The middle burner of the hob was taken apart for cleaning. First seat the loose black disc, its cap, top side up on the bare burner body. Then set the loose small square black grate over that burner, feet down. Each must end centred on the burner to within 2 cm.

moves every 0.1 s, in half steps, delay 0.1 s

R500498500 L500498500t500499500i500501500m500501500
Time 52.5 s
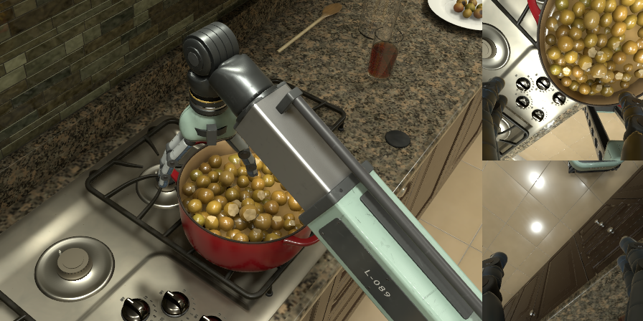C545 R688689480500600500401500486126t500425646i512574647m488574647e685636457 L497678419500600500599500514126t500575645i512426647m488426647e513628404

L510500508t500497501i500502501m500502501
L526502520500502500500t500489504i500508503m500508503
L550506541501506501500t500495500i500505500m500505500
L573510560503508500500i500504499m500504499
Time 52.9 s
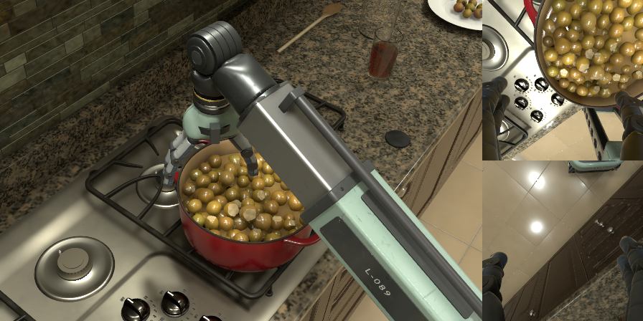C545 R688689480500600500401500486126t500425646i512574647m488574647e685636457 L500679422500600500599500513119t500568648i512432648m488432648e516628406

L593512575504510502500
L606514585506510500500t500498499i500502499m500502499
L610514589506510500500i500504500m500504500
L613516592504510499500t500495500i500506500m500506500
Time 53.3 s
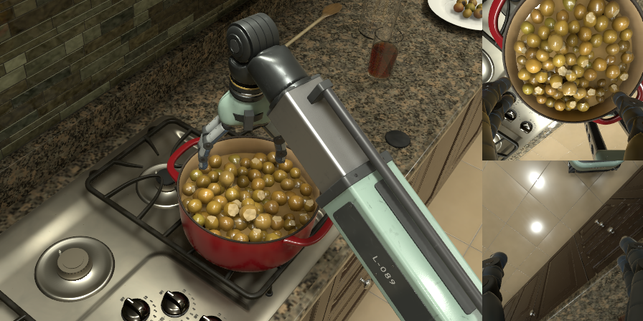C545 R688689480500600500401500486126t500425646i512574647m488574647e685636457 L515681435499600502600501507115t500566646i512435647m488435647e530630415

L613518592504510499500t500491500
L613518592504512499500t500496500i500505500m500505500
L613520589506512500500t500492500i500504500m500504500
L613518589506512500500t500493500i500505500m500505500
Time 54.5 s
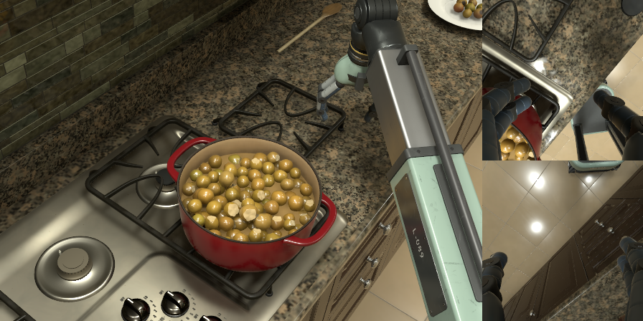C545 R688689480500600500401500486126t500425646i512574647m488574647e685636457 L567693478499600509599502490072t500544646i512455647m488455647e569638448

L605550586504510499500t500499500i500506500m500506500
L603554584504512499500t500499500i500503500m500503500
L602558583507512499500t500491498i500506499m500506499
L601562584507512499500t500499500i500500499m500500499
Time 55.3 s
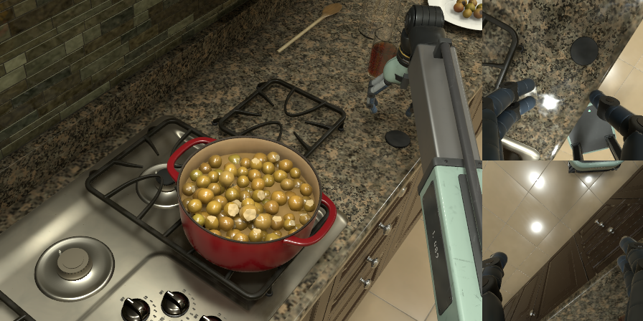C545 R688689480500600500401500486126t500425646i512574647m488574647e685636457 L601714508501599513597502477063t500540646i512460646m488460646e599656475

L565572554504510499500
L545562538
L523544520
L511522509503502500500
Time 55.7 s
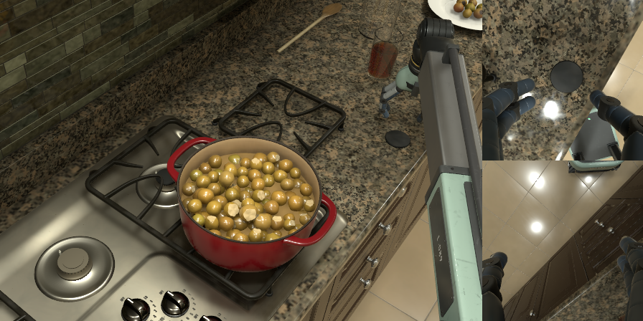C545 R688689480500600500401500486126t500425646i512574647m488574647e685636457 L610724516502599515596502473064t500541646i512460647m488460647e606665482

hold
hold
hold
hold
hold
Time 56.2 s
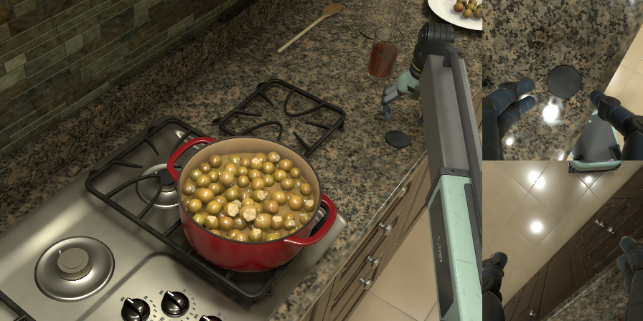C545 R688689480500600500401500486126t500425646i512574647m488574647e685636457 L611725516501599515596503473064t500541646i512460647m488460647e607666482

hold
L499496499
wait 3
L499516499
L499534499t500494499i500505500m500505500
L499558499t500496500i500504500m500504500
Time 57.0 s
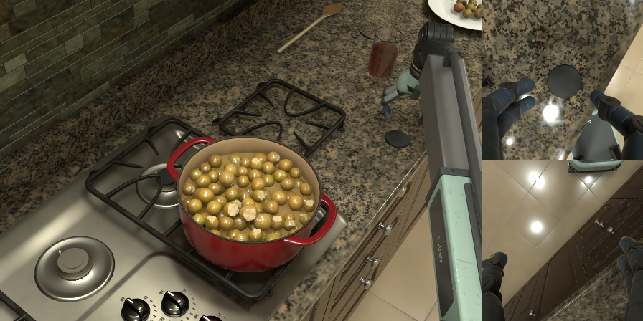C545 R688689480500600500401500486126t500425646i512574647m488574647e685636457 L611726516501599515596503473064t500541646i512460647m488460647e607668482

L499570499t500494500i500505500m500505500
L499566499501500501500t500496500i500504500m500504500
L499552499t500495500i500505500m500505500
L499532499t500495500i500505500m500505500
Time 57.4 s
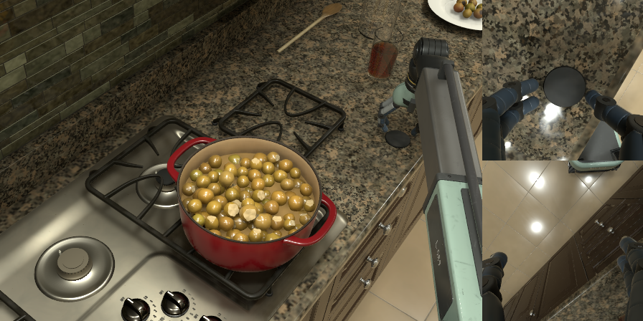C545 R688689480500600500401500486126t500425646i512574647m488574647e685636457 L610737516501599515596503473052t500534645i512466647m488466647e607677481

Lt500495500i500505500m500505500
Lt500495500i500505500m500505500
Lt500495500i500505500m500505500
R500500500 L497502500499500501500t500495500i500505500m500505500
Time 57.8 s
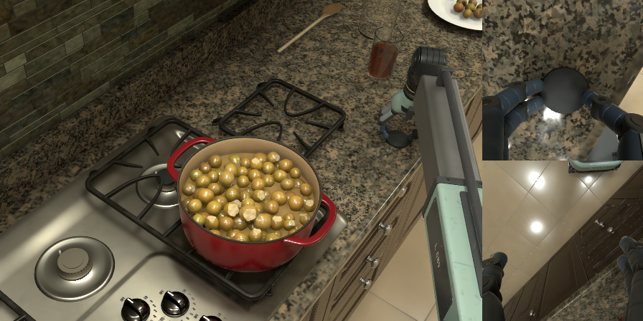C545 R688689480500600500401500486126t500425646i512574647m488574647e685636457 L611740516501599516596503473042t500530645i512471647m488471647e607679481

Lt500500499i500505500m500505500
Lt500500499i500505500m500501500
Li500505500
Lt500500501i500505500
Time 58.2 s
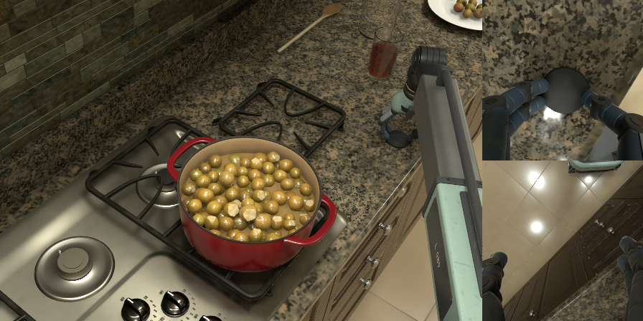C545 R688689480500600500401500486126t500425646i512574647m488574647e685636457 L610739516501599515596504473039t500531645i512477647m488472647e607678482

Li500505500
L500500500t500501500i500505500
Li500505500
L500498500i500505500
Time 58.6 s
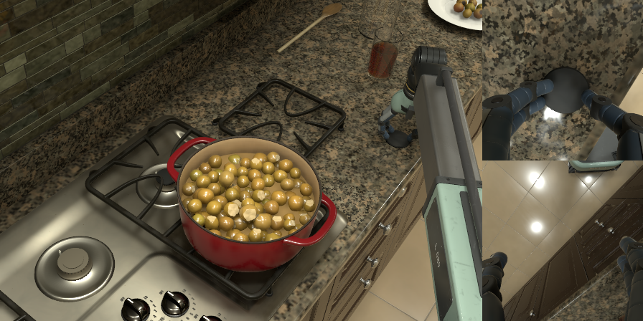C545 R688689480500600500401500486126t500425646i512574647m488574647e685636457 L610739516501599515596504473036t500531645i512483647m488472647e607678482

Li500505500
L500494500i500505500
L500490500i500505500
L499480499i500505500
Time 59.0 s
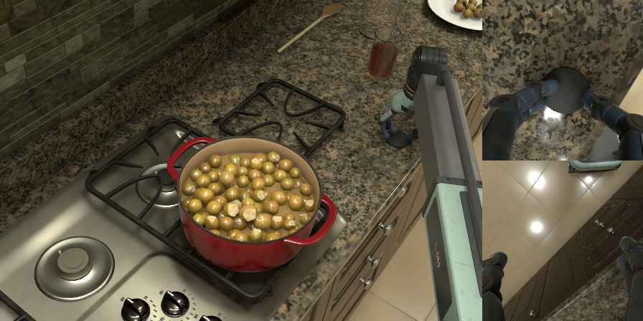C545 R688689480500600500401500486126t500425646i512574647m488574647e685636457 L610739516501599515596504473034t500531645i512488647m488472647e607678482

L497470497i500505500
L497456494t500499500i500501499m500502499
L498442491t500490498i500506497m500508498
L498438486t500496500i500503500m500505500
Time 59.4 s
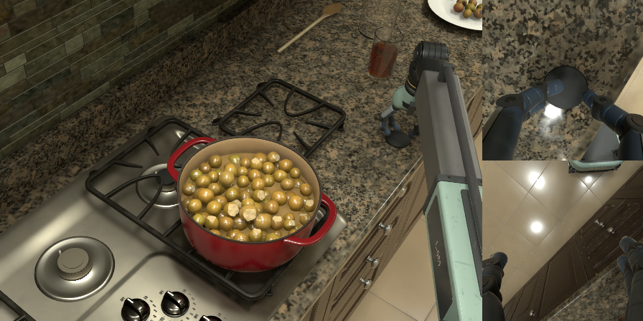C545 R688689480500600500401500486126t500425646i512574647m488574647e685636457 L610734516500599515596504473031t500531645i512493646m488473646e607673481

L498442483t500496501m500504501
L498456486t500498501m500503501
L499474490t500496500m500505500
L499486496t500495500m500505500
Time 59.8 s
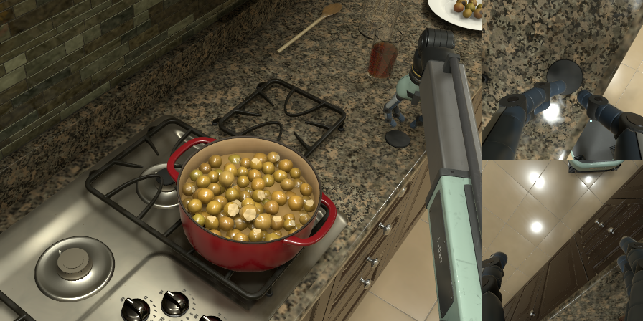C545 R688689480500600500401500486126t500425646i512574647m488574647e685636457 L610726513500599515596504473020t500525645i512496647m488479647e607667479

Lt500495500m500505500
Lt500496500m500505500
Lt500496500m500505500
Lt500496500m500505500
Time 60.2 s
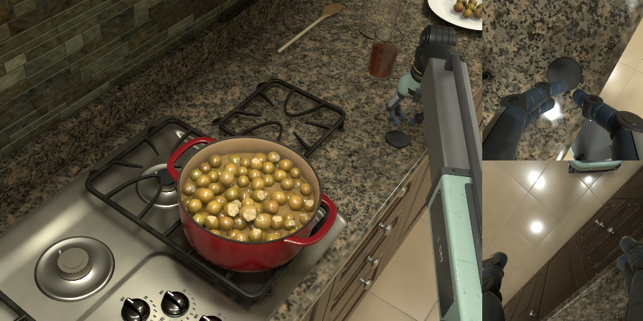C545 R688689480500600500401500486126t500425646i512574647m488574647e685636457 L610725513500599515596504473012t500519645i512496647m488485647e607666479

Lt500496500m500505500
Lt500496500m500505500
Lt500496500m500505500
L500500500t500503500i500487500m500493500
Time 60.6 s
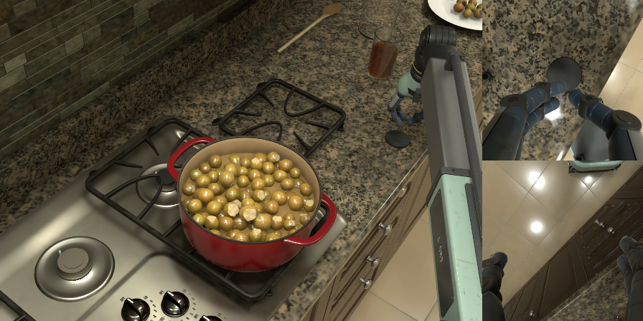C545 R688689480500600500401500486126t500425646i512574647m488574647e685636457 L610725513500599515596504473004t500514645i512496647m488491647e607666479

L499506501t500516500i500477500m500480500
L500514503t500521500m500479500
L500518503i500480500m500481500
L501520504
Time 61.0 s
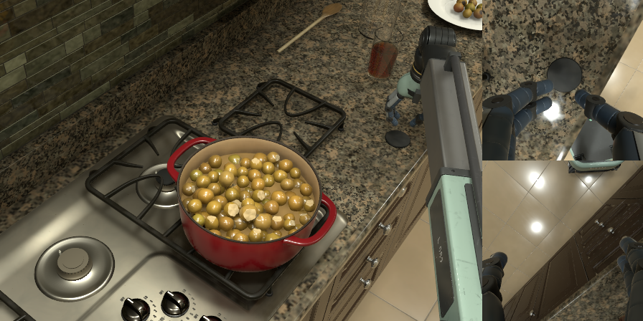C545 R688689480500600500401500486126t500425646i512574647m488574647e685636457 L610726513500599515596504473038t500530646i512476647m488474647e607668479

L501520504
L500522506
L500522506
L500522506
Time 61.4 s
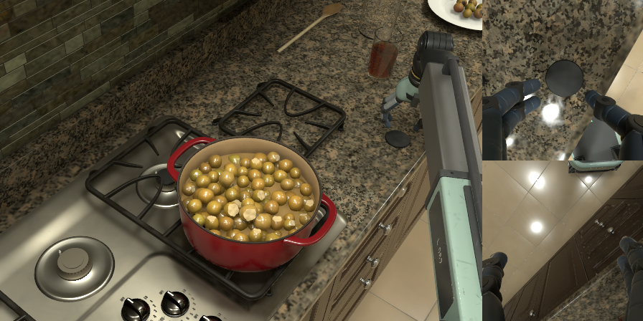C545 R688689480500600500401500486126t500425646i512574647m488574647e685636457 L610730514500599515596504473051t500535645i512467647m488466647e607670480

L500522506
L501522504
L501522504
L500522503
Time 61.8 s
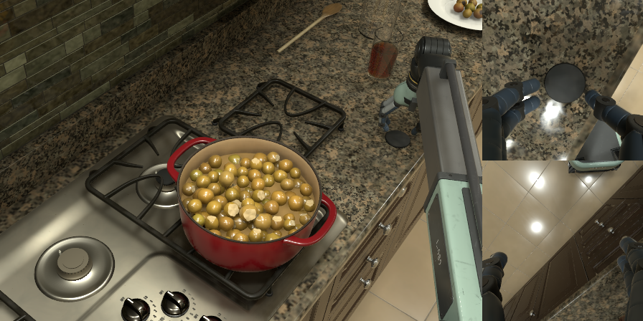C545 R688689480500600500401500486126t500425646i512574647m488574647e685636457 L610734515500599515596504473052t500535645i512466647m488466647e607674481

L500522503
L500522503
L500522503
L500520500
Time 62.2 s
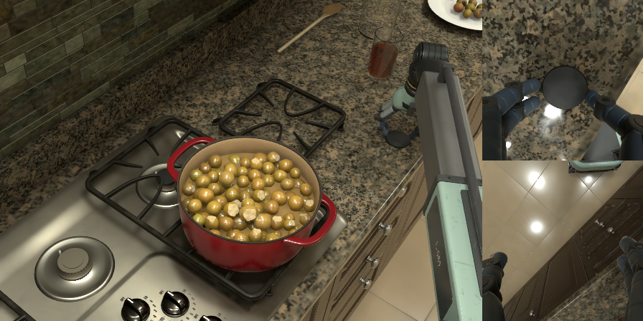C545 R688689480500600500401500486126t500425646i512574647m488574647e685636457 L610737516500599515596504473052t500535645i512466647m488466647e607677482

L499514493497500500500
L497506484493500501500
L495504477490500501500
L494502473487500501500
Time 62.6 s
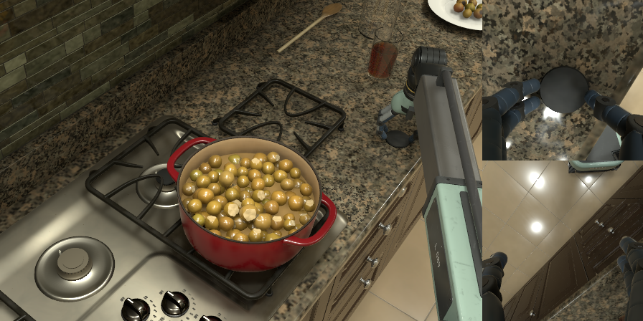C545 R688689480500600500401500486126t500425646i512574647m488574647e685636457 L610740515500599513596503473052t500535645i512466647m488466647e607679482

L494500473486500502500
L494498473486500502500
L496498474486500502500
L497498476489500502500
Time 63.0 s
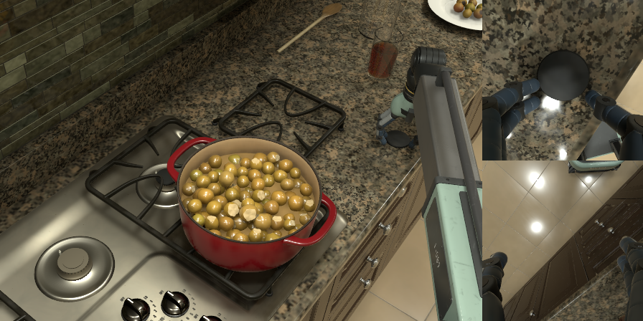C545 R688689480500600500401500486126t500425646i512574647m488574647e685636457 L610740510500600506596502472052t500535645i512466647m488466647e607679482

L498498483
L499498490496500501500
hold
hold
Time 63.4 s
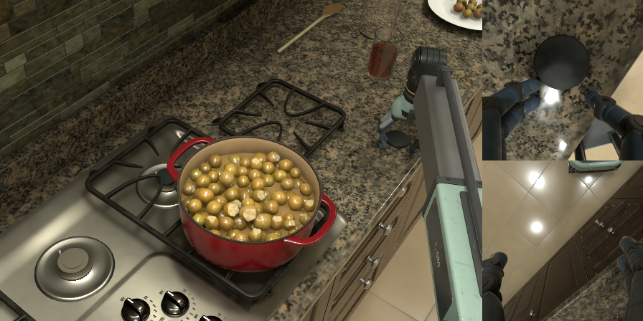C545 R688689480500600500401500486126t500425646i512574647m488574647e685636457 L609740507499600502596502472052t500535645i512466647m488466647e607679482

hold
L500488500500506500500t500512500i500488500m500488500
L500480500500514500500t500524500i500476500m500476500
L500476500500524500500t500534500i500467500m500467500
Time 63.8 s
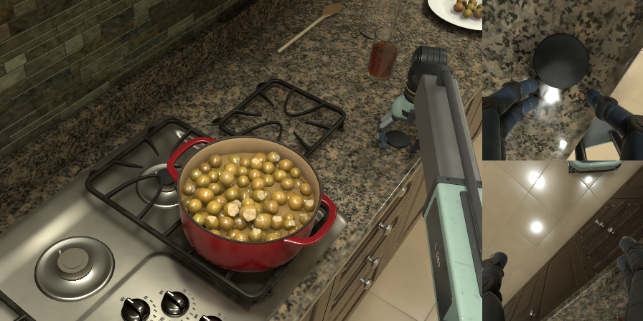C545 R688689480500600500401500486126t500425646i512574647m488574647e685636457 L609739507499600501595502470074t500546646i512455647m488455648e607678482

L500480500500530500500t500527500i500475500
L500486500500532500500t500515500
L500492500500532500500t500506500i500491499m500491499
L499496499500532500500t500505499
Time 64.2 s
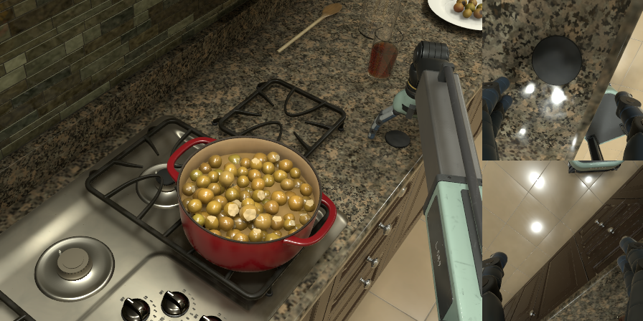C545 R688689480500600500401500486126t500425646i512574647m488574647e685636457 L610737508499600501589502454126t500572646i512429647m488430647e607676482

L499496499500534500500t500503499
L499496499500534500500
L500496500500534500500
L500498500499532501500
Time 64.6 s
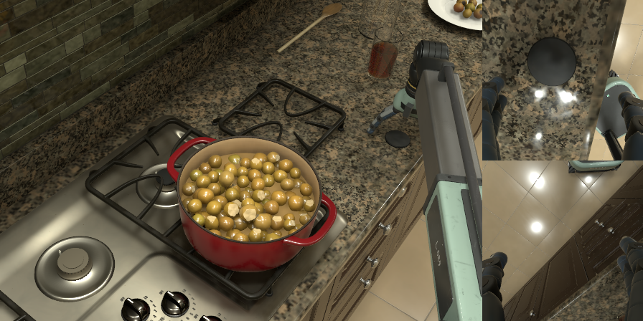C545 R688689480500600500401500486126t500425646i512574647m488574647e685636457 L609737507499600502578502438126t500575645i512426646m488426647e607675482

L500498500499532501500
L500498500499534499500
L500498500499534499500
L500496500500534500500
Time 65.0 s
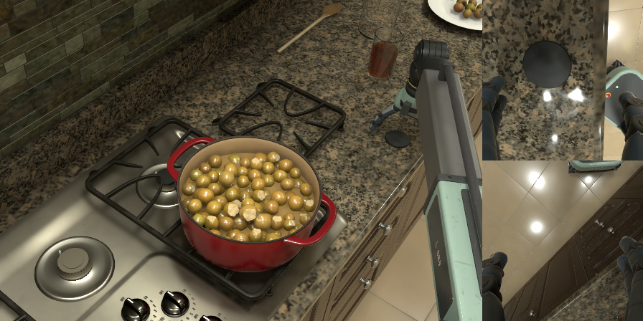C545 R688689480500600500401500486126t500425646i512574647m488574647e685636457 L610737508499600501567501426126t500576645i512426646m488426647e607675482

L500496500500532500500
L500496500500532500500
L500498500500532500500
L499498499500534500500
